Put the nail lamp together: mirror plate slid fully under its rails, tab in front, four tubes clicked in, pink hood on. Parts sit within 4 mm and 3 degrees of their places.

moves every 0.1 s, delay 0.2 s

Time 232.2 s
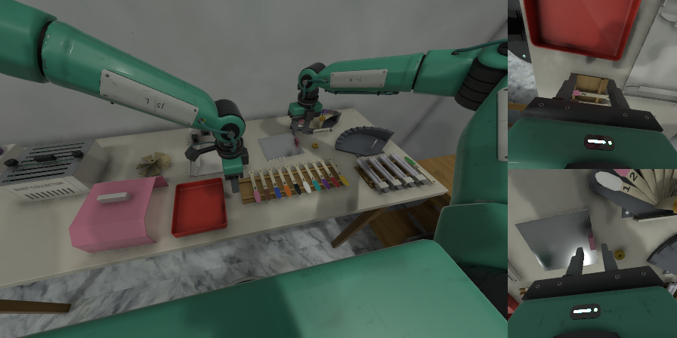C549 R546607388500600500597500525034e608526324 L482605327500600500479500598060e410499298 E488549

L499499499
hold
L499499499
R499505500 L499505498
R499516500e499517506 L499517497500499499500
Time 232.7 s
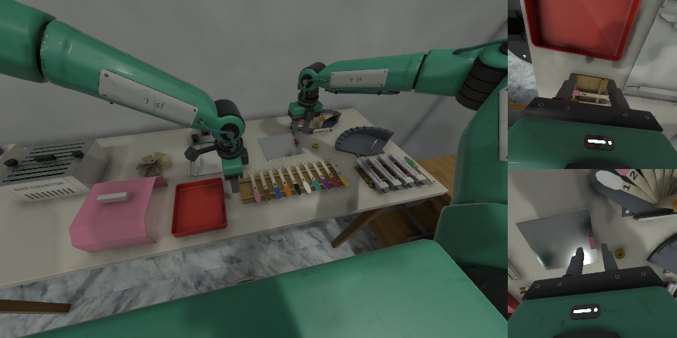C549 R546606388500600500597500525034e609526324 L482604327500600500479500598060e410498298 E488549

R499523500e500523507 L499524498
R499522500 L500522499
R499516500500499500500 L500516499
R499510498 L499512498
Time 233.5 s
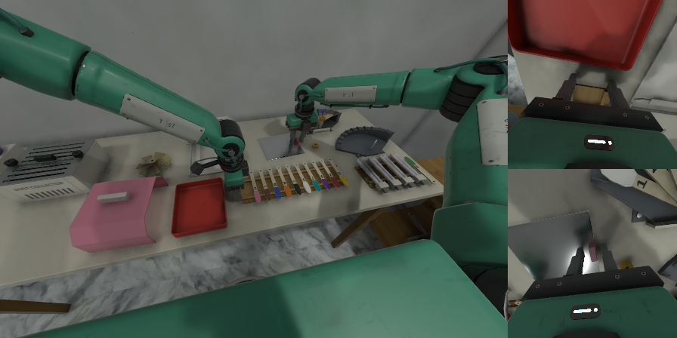C549 R545618388500600500597500526022e609534327 L483617326500600500479500598060e413504303 E488549

L515499503e514503505
Le508501502
L501499500
hold
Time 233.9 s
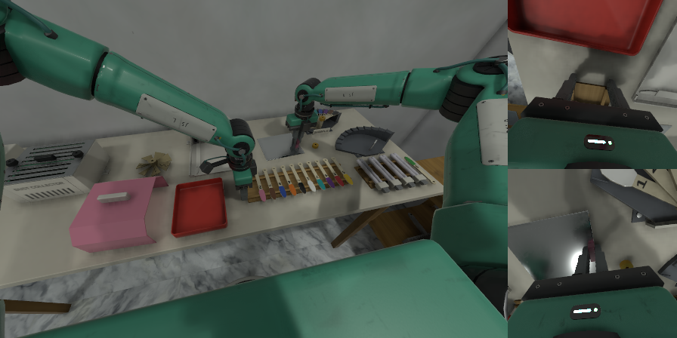C549 R545618388500600500597500526011e608534327 L488617328500600500479500598060e418505304 E488549

hold
L497483498500501500500
L495466497500503500500
R500501499 L493455496500510500500
L491453494500519500464
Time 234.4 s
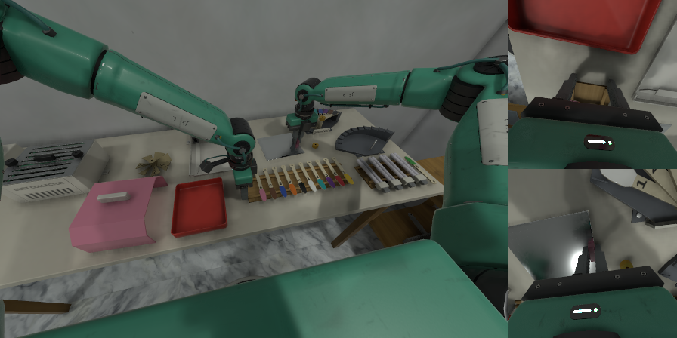C549 R545618388500600500597500526011e608534327 L488614327500600500479500598060e417504303 E488549

L490455493500527500500e475490485
L490462492500531500500
L490477492500533500500
L490492492500533500500
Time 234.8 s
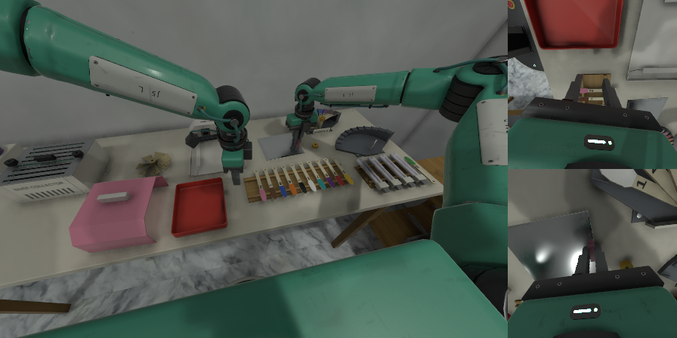C549 R545618389500600500597500526011e608534327 L485595326501600500505500600029e407497297 E488549

L490499492500533501500e485512502
L490502492500533501500e486511501
L490510491499533500500e486516504
L490520491499533500500e487521507
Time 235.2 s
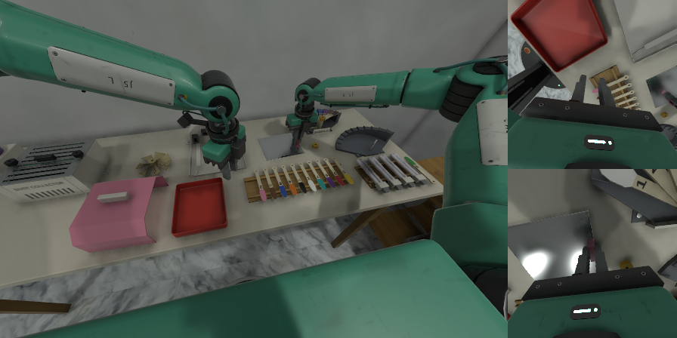C549 R545618389500600500597500526011e609534327 L481589323500600500552499586024e399500295 E488549

L490526492500533500500e490523509
L491527493500532500500e490522508
L492524493500527500500
L494519494500521500500
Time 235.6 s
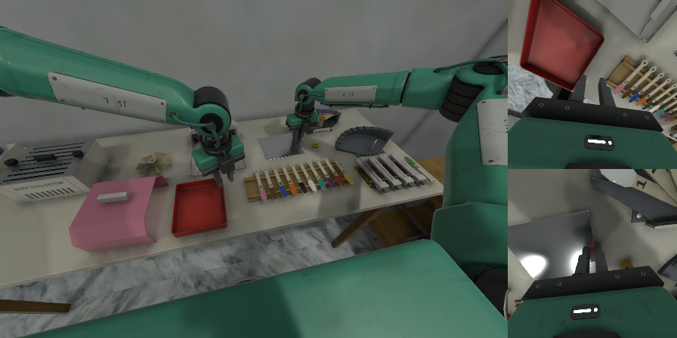C549 R545618389500600500597500526011e609534327 L477596319500600500586500551024e393507297 E488549

L496510496500512500500
L498503498
hold
hold
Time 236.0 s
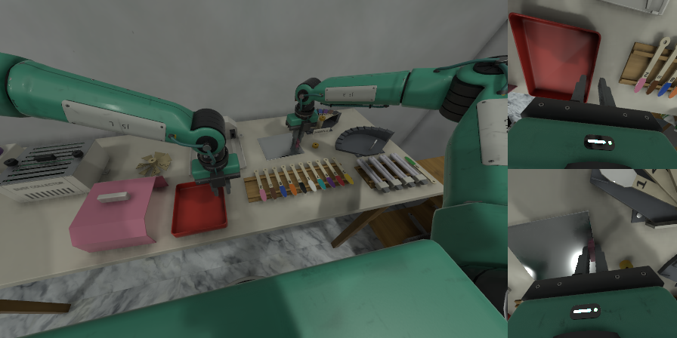C549 R545618389500600500597500526011e609534327 L474605317500600500598500521024e391514299 E488549

L499510500
L499520500
L499523499
L500519499
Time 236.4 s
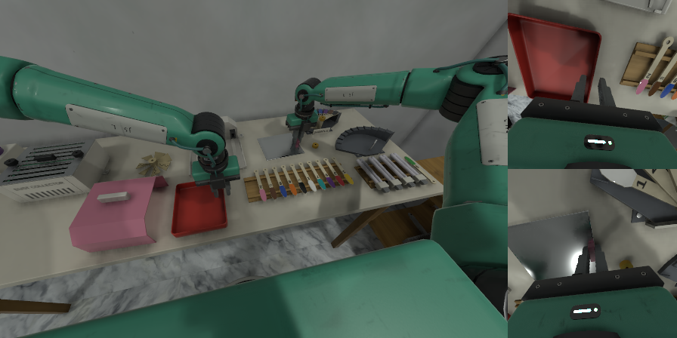C549 R545618389500600500597500526011e608534327 L474608317500600500598500521024e391515300 E488549

L500514499e503506505
L499509499
hold
hold
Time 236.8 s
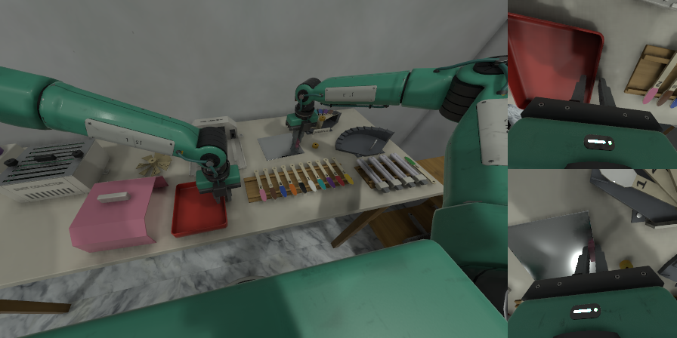C549 R545618389500600500597500526011e609534327 L474616317500600500598500522024e392519303 E488549

L500499500
L500500500500500500476
hold
hold
hold
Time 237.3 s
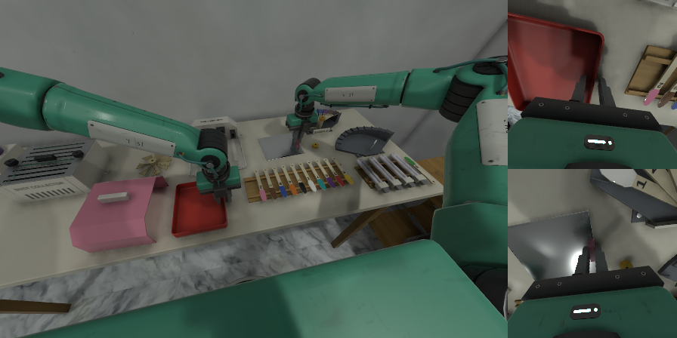C549 R545618389500600500597500526011e609534327 L474617317500600500598500522021e392520303 E488549

hold
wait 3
R500487499 L499488499
R500473499 L498474498
R498461498 L496463497
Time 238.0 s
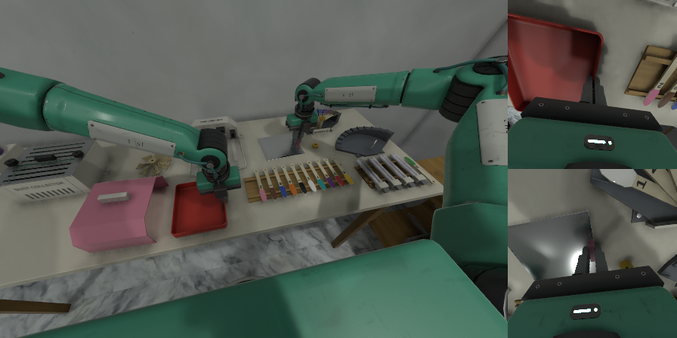C549 R545618389500600500597500526011e609534327 L474617317500600500598500521002e392520303 E488549

R496456495500502500500e499482495 L494458497e489480484
R490454488500506500500e497478494 L490454497e486479480
R483455480500511500500e496477494 L484454496e482481477
R476464473500515500500 L473460493e473487473
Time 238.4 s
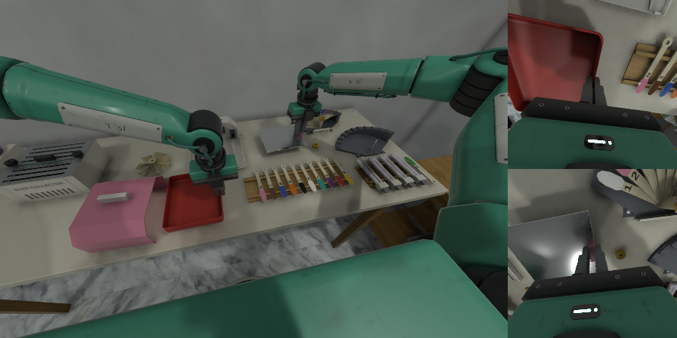C549 R545604388500600500597500525011e610529324 L472603317500600500598500522002e388513297 E488549

R472475469500517500500 L464468491e466493469
R471487467500519500500 L457478490e462500466
R470495466499519500500 L452487489e461507464
R470499466499519500500 L450494489e460512463
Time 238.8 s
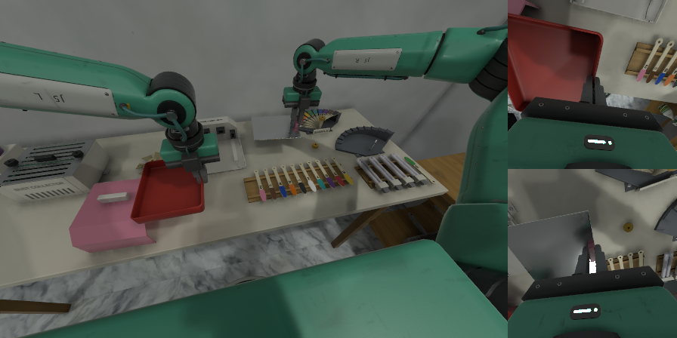C549 R536589378500600500600500504011e608519322 L462586315501600500598499522002e377507285 E488549

R470499466500520500500 L450498489e462515462
R471498466500520500500 L450500489e464517460
R471499465500519501500 L450500488e467519458
R471499466500519501500 L451499488e470521458
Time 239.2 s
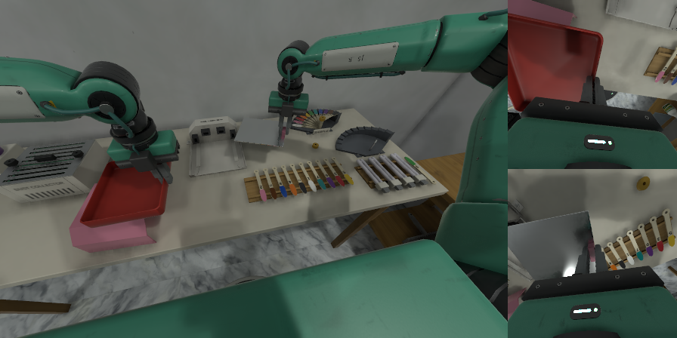C549 R523588364501600500597499475011e603513322 L441582310501600500598499521002e360511269 E488549

R471498466499520500500 L454500490e474521460
R471499466499519500500 L462503492e481519468
R471499466500519501500 L472505493500500501500e487516477
R471499466500520501500 L485503496e494509489
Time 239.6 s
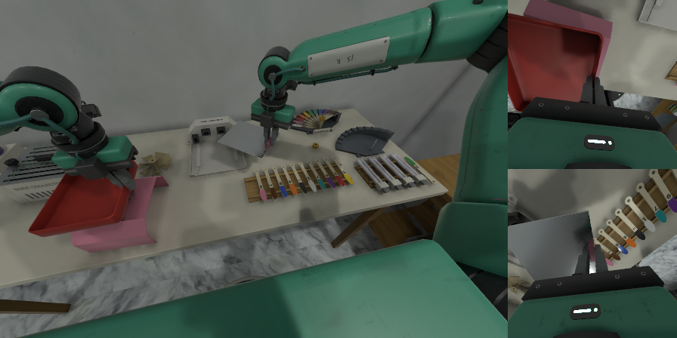C549 R511587350502600499586498448011e595507324 L421583306501600500598499521002e346520250 E488549

R472499466500520500500
R472502466499519500500
R472507466499519501500
R472518466500519501500e461492502
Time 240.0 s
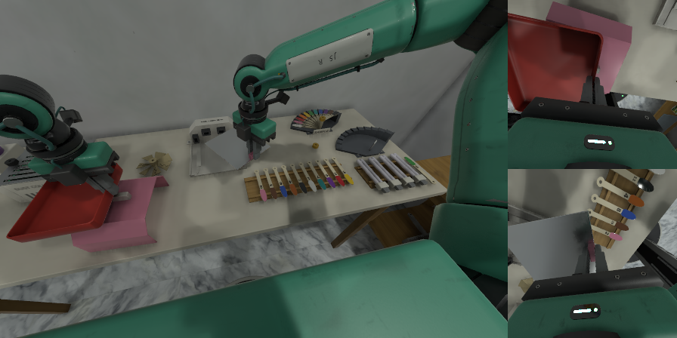C549 R498587336502600499567498426011e583500324 L413584305501600500598499521002e343525243 E488549

R472529467500519501500e455495503
R472534468500519501500
R474534468500518501500
R478529472500516500500
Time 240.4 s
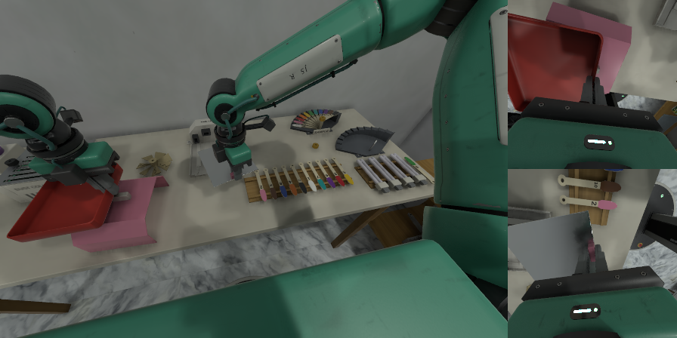C549 R485595322502600498544498410011e566497325 L413584305501600500598499521002e343525244 E488549

R483522479500512500500
R491512489500507501500
R498504496
R502499499
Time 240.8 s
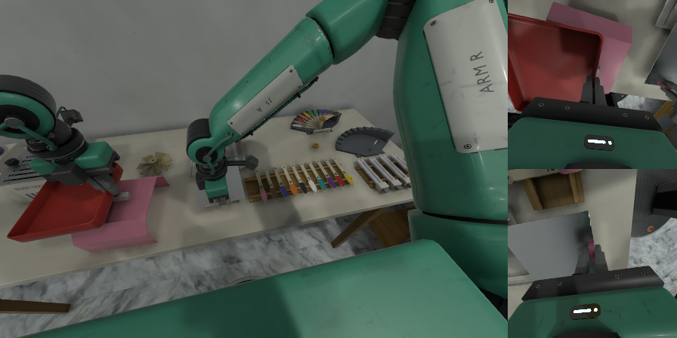C549 R475608310502600498522497402011e547498325 L413585305501600500598499521002e343525244 E488549

hold
hold
hold
R502499500 L502499499
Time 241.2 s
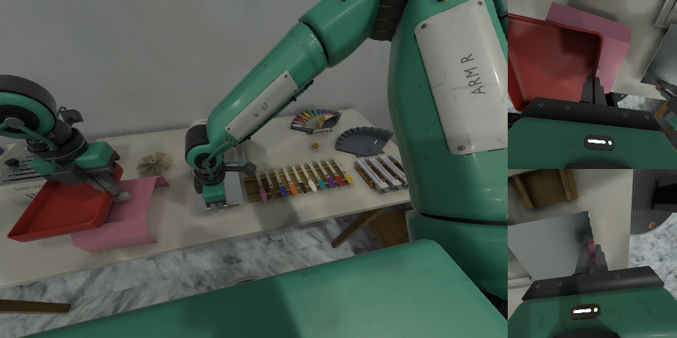C549 R474609309501600497519497402011e546498325 L413585305501600500598499521002e343524244 E488549

hold
hold
hold
hold
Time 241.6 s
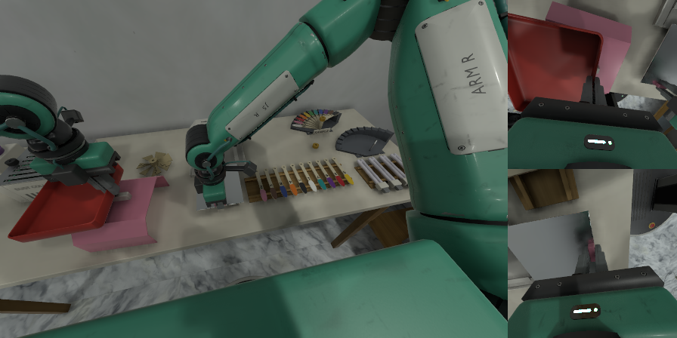C549 R474609310501600497519497402011e546498325 L413585305501600500598499521002e343524244 E488549

R503506502
R504512504500499500500
R503513503
R501509501500500500500
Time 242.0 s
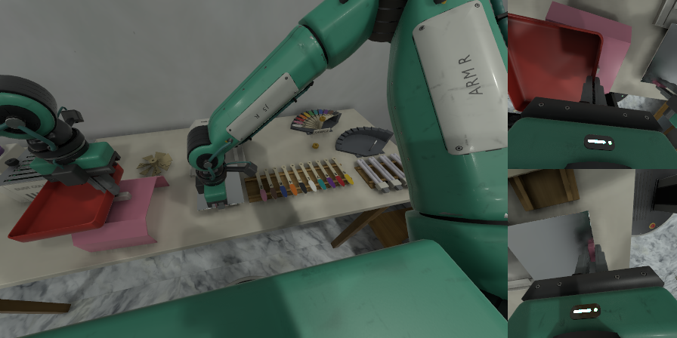C549 R475611310501600497520497402011e546498326 L413585305501600500598499521002e343524244 E488549

R500504505e498504502
R499501511e500504502
R498500513
R499500511
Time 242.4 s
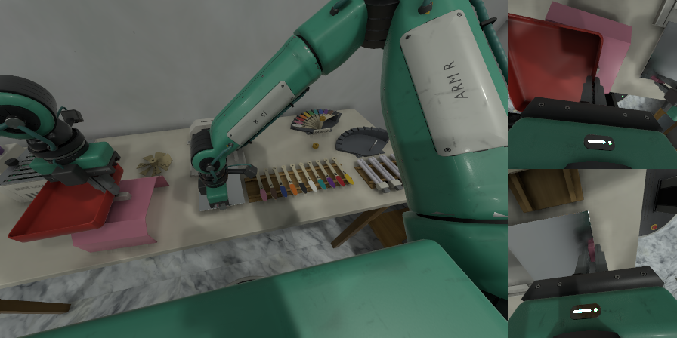C549 R475615313501600497520497402011e545501327 L413585305501600500598499521002e343524244 E488549

R499499510
R499499510
R498500511
R498500510
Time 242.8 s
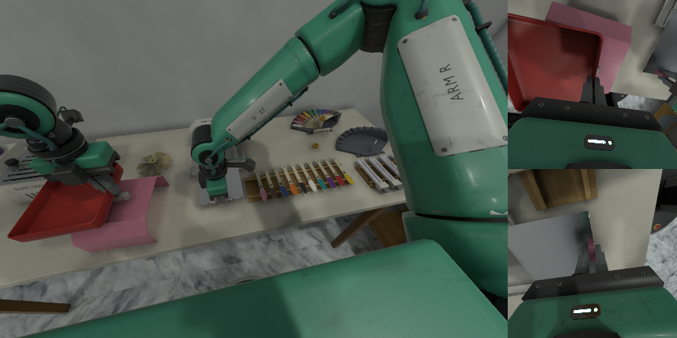C549 R474615318501600497520497402011e546502328 L413584305501600500598499521002e343524244 E488549

hold
R501499501500500500500
hold
hold
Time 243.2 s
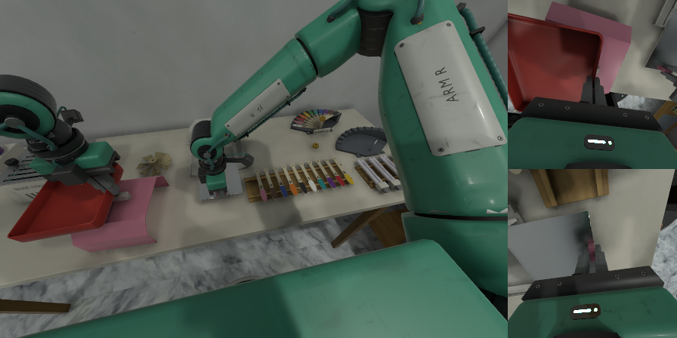C549 R473615321501600498520497402011e546504329 L413584305501600500598499521002e343524244 E488549

hold
R499500505
R498500512
R498500517
R497500519
R496500523
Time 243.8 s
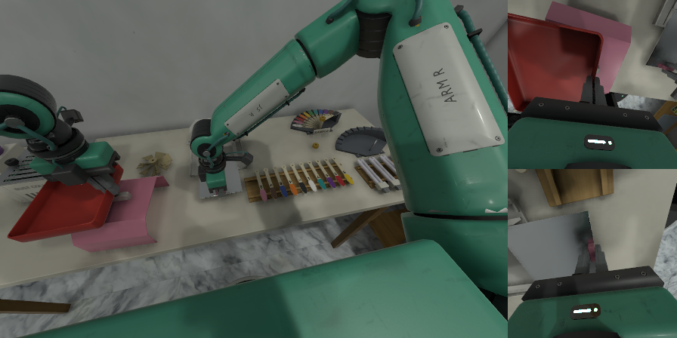C549 R473615324501600498520498402011e546505330 L413584305501600500598499521002e343524244 E488549

R495500528501500500500e499510505
R494500532e498511505
R493500534e497513506
R494499532
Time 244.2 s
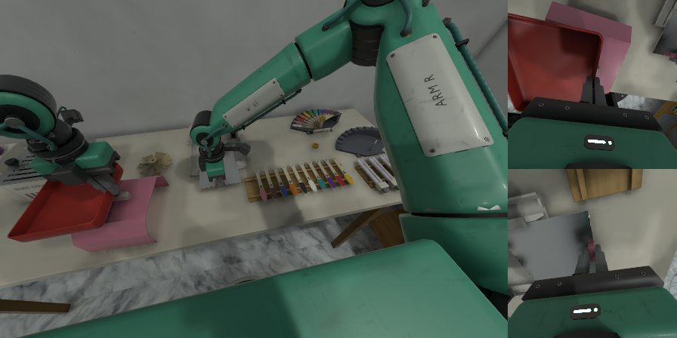C549 R471615334501600498520498402011e547509332 L413584305501600500598499521002e343524244 E488549

R495499527
R497500519501500501500
R498499513
hold
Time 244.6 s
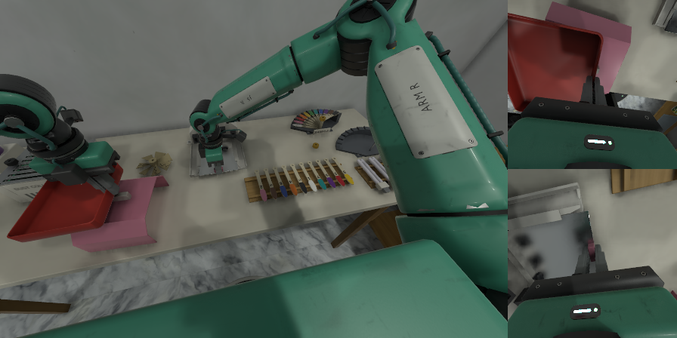C549 R468615348501600498520498402011e546514334 L413584305501600500598499521002e343524244 E488549

R500499501
hold
hold
R501499500500500500519 L514495503
L529491506
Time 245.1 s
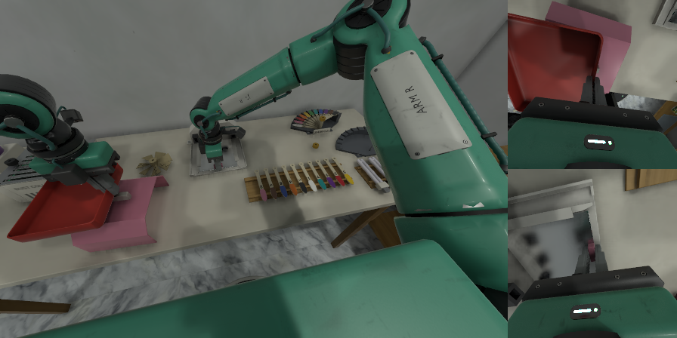C549 R467615351501600499520499402011e546515335 L413584305501600500598499521002e343524244 E488549

L542493508e522476537
R501497499 L548497509e527475542
R501483499 L551498509e531478545
R502468499 L551499510e535481545
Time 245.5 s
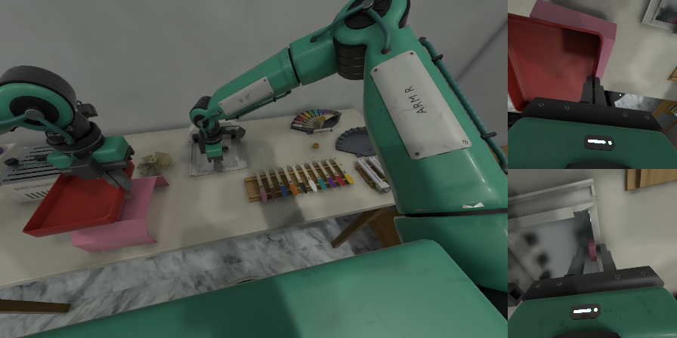C549 R467615351501600499520498402030e546515335 L424582307500600500598500521002e349518253 E488549

R509458499501502500500 L551499510e538484544
R518454499501504500500 L552500510e540486542
R530457499500508500500 L552504510e542490541
R542466499500511500500 L549510509e542495538
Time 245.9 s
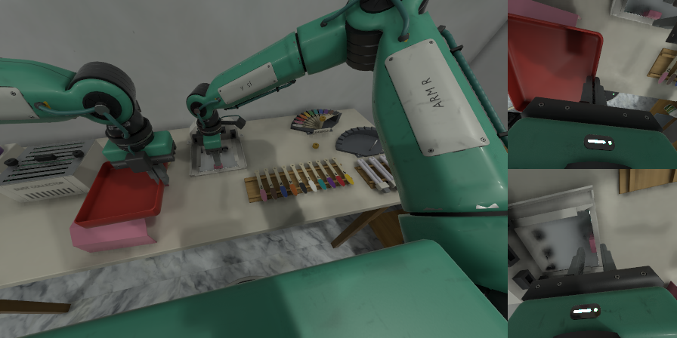C549 R468604351501600499519499402030e549509332 L445582311500600500598500521002e363509272 E488549

R551479499500513500500 L544520508
R555490499500514500500e548489488 L537530508
R556497499499514500500 L527539506
R556499499499514500508e554507492 L517543503
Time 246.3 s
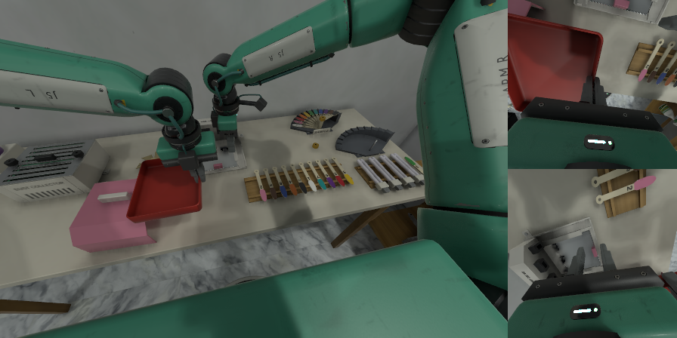C549 R484590351500600500504500400030e566499326 L465587315500600500598500521002e381506288 E488549

R556500498500514500500e558518493 L509539501
R556499498500515499500e559523491 L505531500500500501500
R556499498500515499500e558528489 L502524500
R556499499500515500500e555526484 L500519499
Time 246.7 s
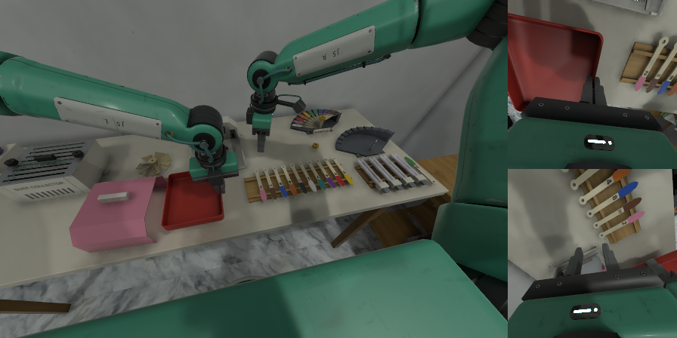C549 R508590350499600499483499401038e590501321 L474605317500600500598500521002e390514299 E488549

R556499499500515500500e554528480 L499517499
R556499498500514499500e549526476 L499516499
R556500498500514499500e546529473 L499509499
R556499499500515499500e543530471 L499502499
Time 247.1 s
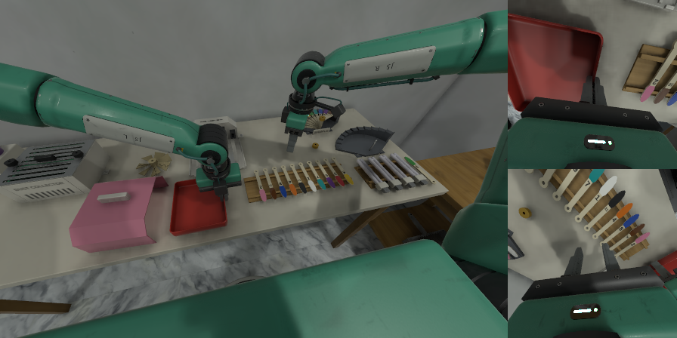C549 R532590350499600499461499408038e615512313 L474615317499600500598501521002e393519303 E488549

R556498499500515499500e539529469
R555498499500514499500e536531468
R555499499500514499500e532534468
R556499499500515499500e528532467
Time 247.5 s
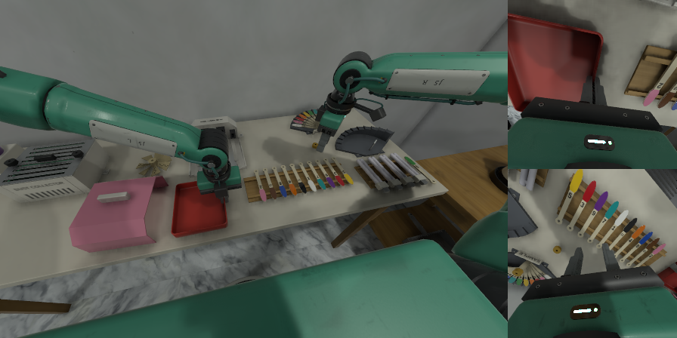C549 R557589349499600500442499418038e634525300 L474617318499600500598501521002e393520303 E488549

R556499499500515500500e524526465
R556498499500514500500
R556498499500514499500
R556499499500515499500
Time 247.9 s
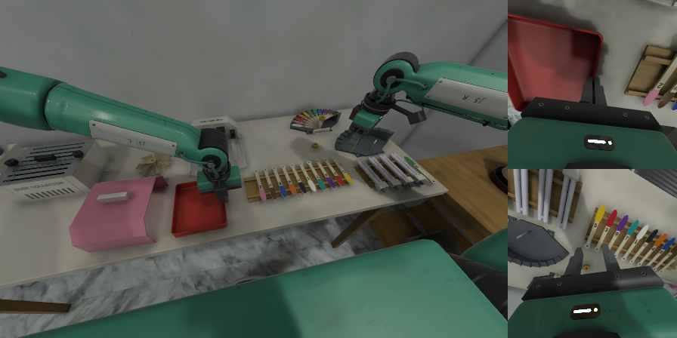C549 R581590349499600500426499433038e647539284 L474617318499600500598501521002e393520303 E488549

R555499499500515499500
R555499499500514499500
R554504499500514499500
R553510499500514499500
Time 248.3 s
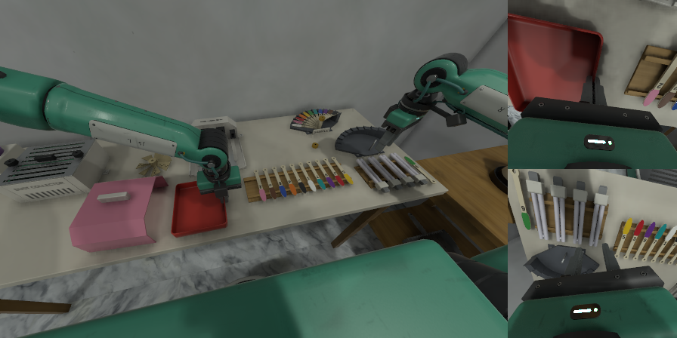C549 R605590348499600500413499451038e653550271 L474617318499600500598501521002e392520303 E488549

R549521499500513499500
R542528499500511499500
R534528499500508499500
R526521500501507499500
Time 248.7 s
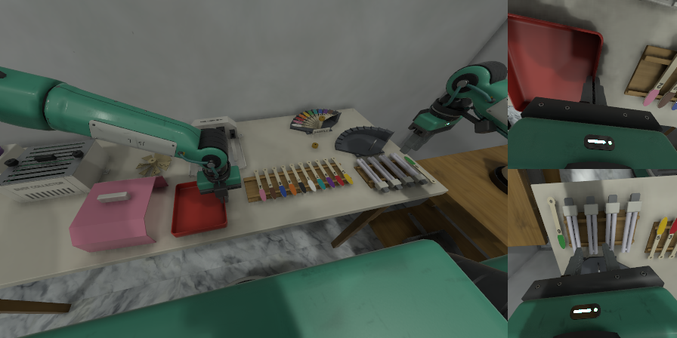C549 R628595348499600500405499470038e655559262 L474617318499600500598501521002e392520304 E488549

R514511499
R504503499
hold
hold
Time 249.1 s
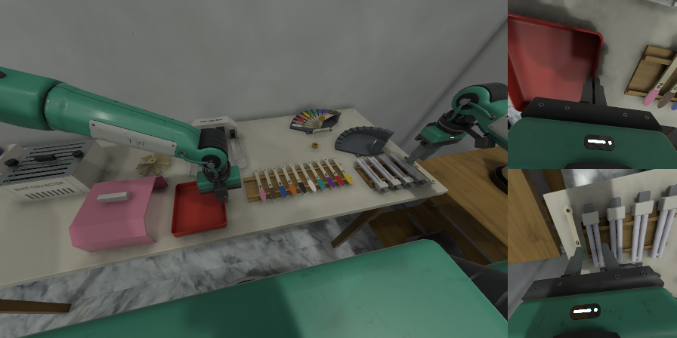C549 R639605347500600500402500480038e656562257 L474617318499600500598501521002e392520303 E488549

hold
hold
R499498499
R498498499
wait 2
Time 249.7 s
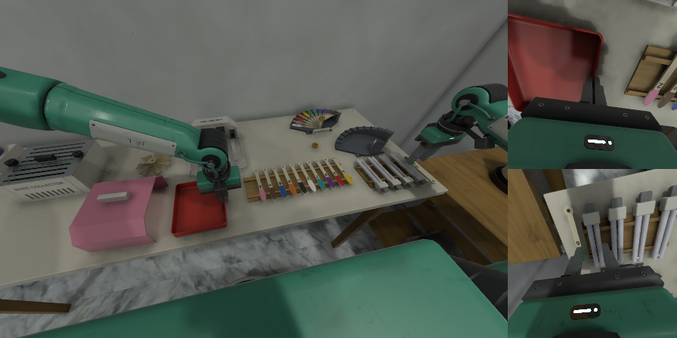C549 R639605347500600500402500479038e656562257 L474617318499600500598501521002e392520303 E488549

hold
R499498499 L499499499
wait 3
R497509497 L500499499500500500520
R495519496
R496521497
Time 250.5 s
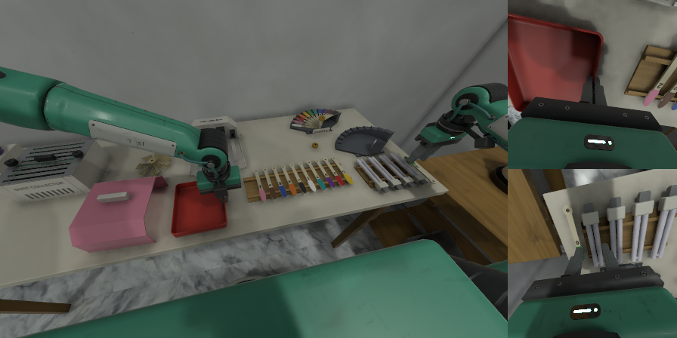C549 R639605347500600500402500479038e656562257 L474617318499600500598501521002e392520303 E488549

R498518498 L499497499
R499513499 L499485499
R500508499500500500481 L500472500501500499500
R500503499 L503462503501500497500
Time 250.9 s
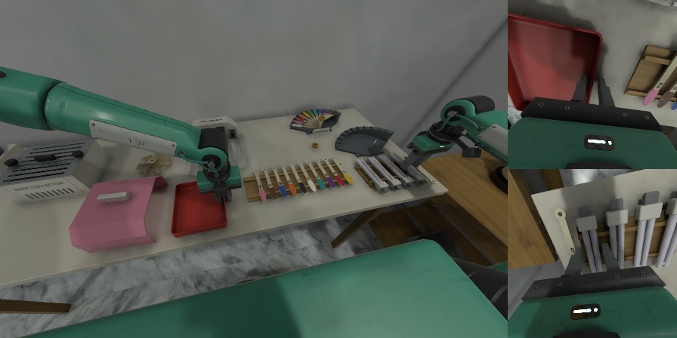C549 R637613347500600500402500479038e656562256 L474616318499600499598501521022e392520303 E488549

R499501498 L508458508501500495518e493485489
R499500499 L515457517502500491500e493490491
L521459524503500487500e492499495
R500500499500500500493 L524464529503500484500e493506499
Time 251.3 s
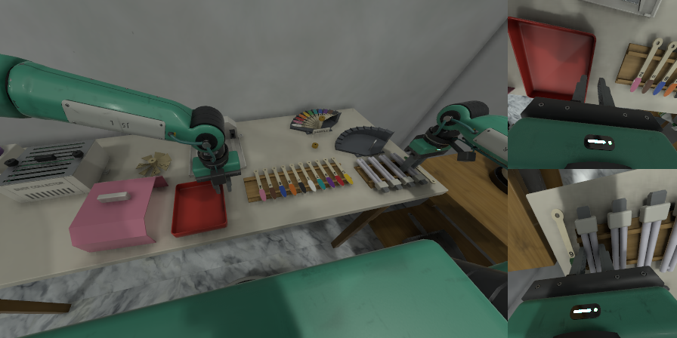C549 R637616347500600500402500479025e656562256 L476602320504600501598496521026e389514299 E488549

L526470532504500483500
R500500499500500500504 L528476533504500482500
L528479532504500482500
L528479533505500481500
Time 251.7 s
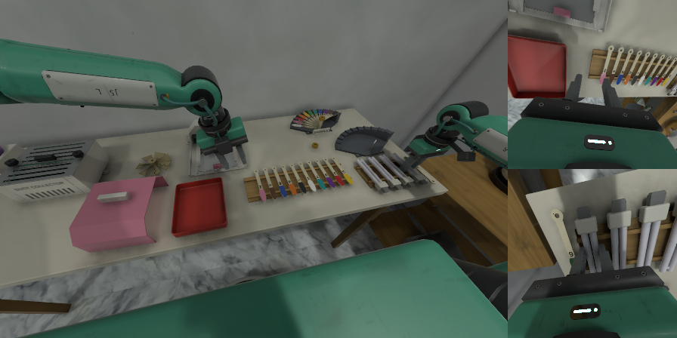C549 R637616347500600500402500479025e656562256 L486586332525597506594474521040e387515298 E488549

L528479533505500481500e503520510
L527479532504500482500e505519510
L526479531504500483500
L522482526504500485500
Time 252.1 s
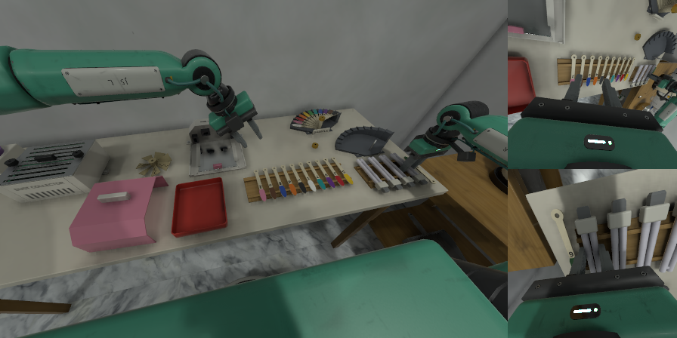C549 R638616347500600500402500479025e656562256 L498577347550586511584449518040e387523302 E488549

L517485520503500488500
L509491511502500493500
hold
hold
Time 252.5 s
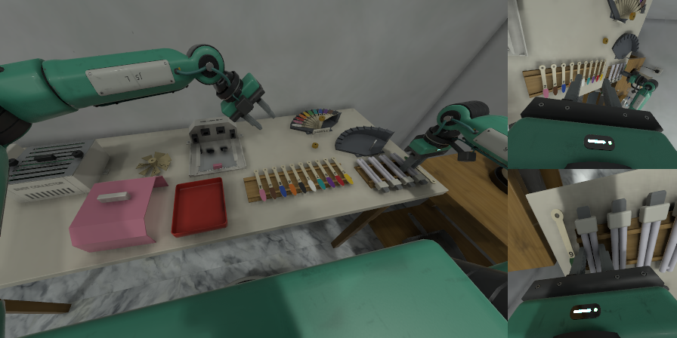C549 R637616347500600500402500479025e656562256 L508570358567573514571431515040e390531306 E488549

hold
hold
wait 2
L498499498
hold
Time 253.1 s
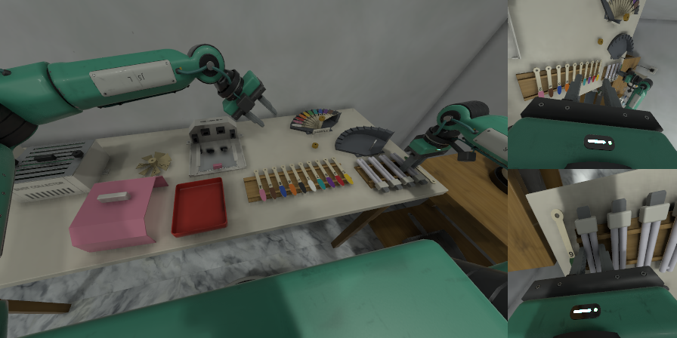C549 R637616347500600500402500479025e656562256 L509569359569571515570430515040e390532306 E488549

L499499499
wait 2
R500486499
R499472499
R498462499
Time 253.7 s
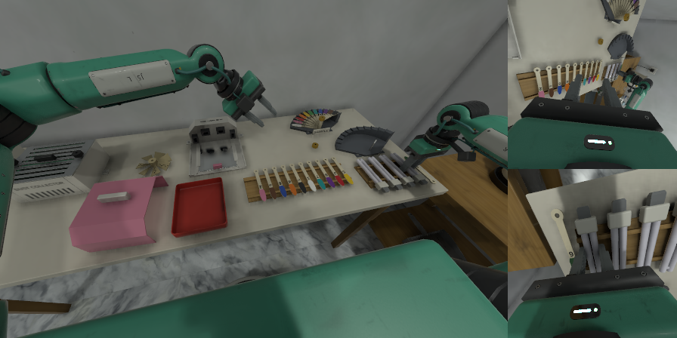C549 R637616347500600500402500479025e656562256 L509569359569571515570430515040e390532306 E488549

R496459499500498499500
R489456500500492498500
R480455501501484496500
R470467502503477495500
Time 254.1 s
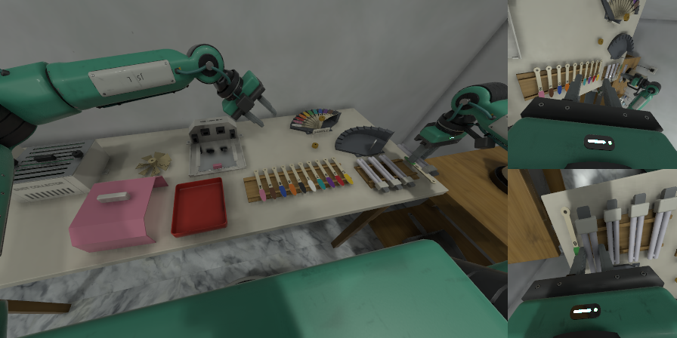C549 R637602347500600500402500478025e656561257 L508569359569571515570430515040e389532306 E488549

R463483503505472495500
R461492503507469496500
R460495503508468497500
R459496503508469497500
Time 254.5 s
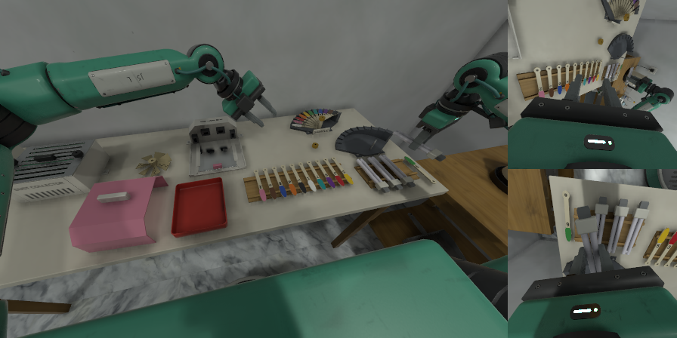C549 R626589348506600505414508449025e655557262 L508569359569571515570430515040e389532306 E488549

R458496504508469497500
R458496504508469497500
R458495504508469497500
R458495503508469498500
